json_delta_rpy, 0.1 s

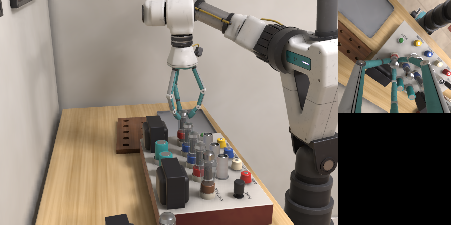R 376 -115 163, -3 -2 -100, -12 99 -2, 25, tips 0 -20 199, 18 7 199, -16 7 198. Base. Camera 679 944 570, -22 -91 -34, -97 24 -1

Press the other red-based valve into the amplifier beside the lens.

{"arm": {"position": {"x": 0.1, "y": 0.3, "z": -3.7}, "grip": 0.05}}
